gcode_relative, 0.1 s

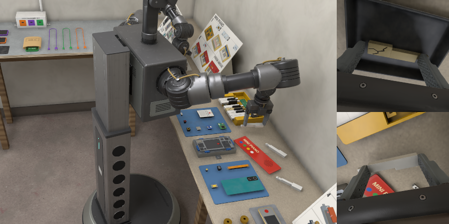R 516 -231 54, 0 0 -100, 95 -30 0, 85. L 373 297 23, -1 -1 -100, 10 -99 0, 94. Base. Camera -508 -1200 1071, 40 70 -60, 90 -44 8

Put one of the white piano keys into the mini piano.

T1 G91 G1 X-0.3 Y3.7 Z2.1 A0.0 B0.0 C-3.5 S82.6
T2 G91 G1 X0.1 Y0.0 Z7.8
